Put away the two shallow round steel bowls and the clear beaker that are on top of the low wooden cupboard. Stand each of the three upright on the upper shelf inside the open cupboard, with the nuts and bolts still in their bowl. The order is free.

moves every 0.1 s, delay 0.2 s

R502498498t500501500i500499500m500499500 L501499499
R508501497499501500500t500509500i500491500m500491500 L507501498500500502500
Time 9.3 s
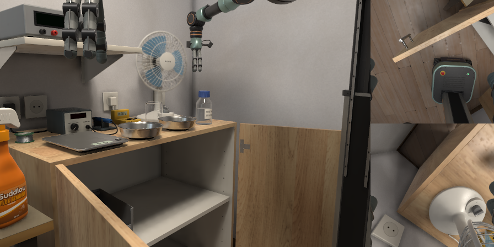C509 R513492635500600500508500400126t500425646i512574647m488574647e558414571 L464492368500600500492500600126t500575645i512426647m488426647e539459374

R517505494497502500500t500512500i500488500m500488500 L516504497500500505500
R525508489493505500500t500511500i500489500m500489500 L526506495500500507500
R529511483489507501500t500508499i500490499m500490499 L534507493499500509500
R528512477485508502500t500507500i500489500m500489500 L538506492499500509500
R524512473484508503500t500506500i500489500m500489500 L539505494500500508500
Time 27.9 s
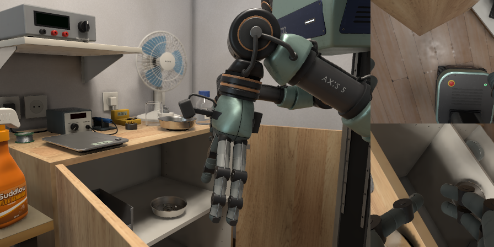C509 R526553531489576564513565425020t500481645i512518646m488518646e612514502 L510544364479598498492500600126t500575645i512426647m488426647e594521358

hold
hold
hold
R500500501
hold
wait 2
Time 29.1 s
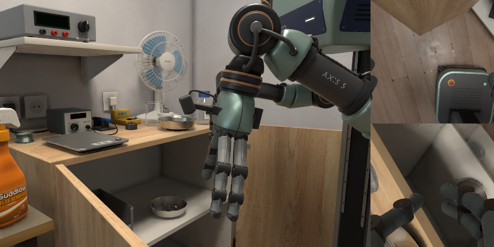C509 R526549531489576564512565425020t500481645i512518646m488518646e611511502 L510540364479598498492500600126t500575645i512426647m488426647e593518357

R500476501e499480500 L501476500e498479499
R500478500e499480499 L500478500e499479500
R501480500e500480499 L500480500e500479500
R501480500e500480499 L501480500e500480500
R501485501e500480499 L501485500e502481502
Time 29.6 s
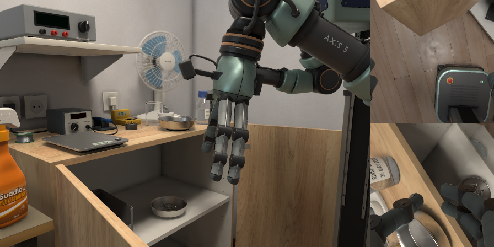C509 R526537531489576564512565425020t500481645i512518646m488518646e611500502 L510528364479598498492500600126t500575645i512426647m488426647e593507357

R500492501e500486499 L501492500e503486503
hold
hold
R501499500
hold
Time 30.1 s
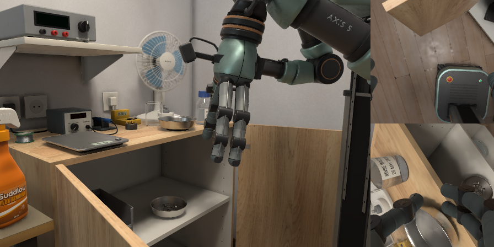C509 R526533532489576565512566425020t500481645i512518646m488518646e611494502 L510525364479598498492500600126t500575645i512426647m488426647e594501358

R500498500
R490496496500503500500
R478492492500505501500
R465489486499507501500
R457488484499508501500
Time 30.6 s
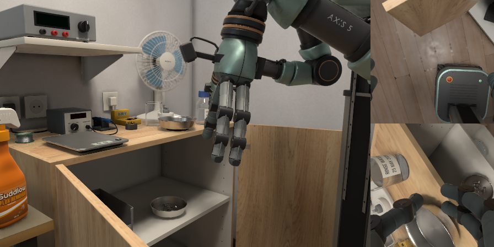C509 R523532531490576565510565425020t500481645i512518646m488518646e609496501 L510524364479598498492500600126t500575645i512426647m488426647e594501357

R454491485500508501500
R455495489501507500500
R462500493501506499500
R469503495501505499500
R477504495500506500500
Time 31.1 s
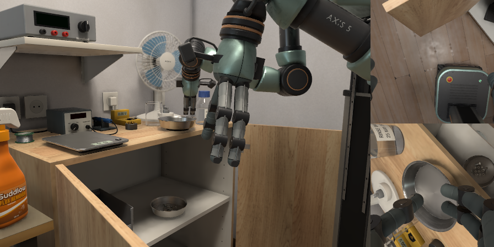C509 R499529523499575566499566425020t500481645i512518646m488518646e576504489 L510525364479598498492500600126t500575645i512426647m488426647e594501357

R484503495500506500500
R492506498500505500500
R497509501499503500500
R499507502
hold
